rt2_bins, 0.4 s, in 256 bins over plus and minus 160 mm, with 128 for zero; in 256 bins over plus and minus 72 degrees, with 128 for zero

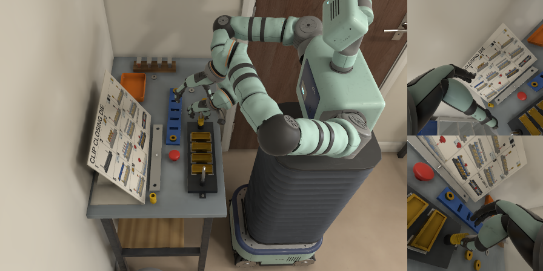R 433 -115 110, -5 -24 -97, 96 -27 2, 38, tips 13 14 104, 20 65 105, 6 65 105. L 465 53 391, 0 0 -100, -100 0 0, 81, tips 13 10 103, 18 -89 104, 3 -90 105. Base. Camera 511 821 1195, -7 -61 -79, -100 4 5

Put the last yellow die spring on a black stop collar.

0 166 176 129 137 126 124 133 128 128 128 128 128 128 128 128 128 128 128 128 128 128 128 0 128 128 128 128 128 128 128 128 128 128 128 128
